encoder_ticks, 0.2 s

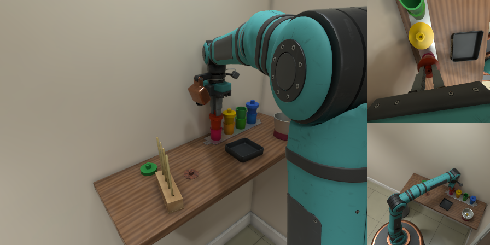R joints 35 8 92 0 80 -120, 617 -390 126, 0 0 -100, -100 9 0, 17. Base. Camera 93 217 458, 69 -58 -42, -66 -75 -6
2446,2140,3093,2046,2957,683,17,0,0,2048

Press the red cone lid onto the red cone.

2445,2142,3103,2046,2945,684,11,0,0,2048
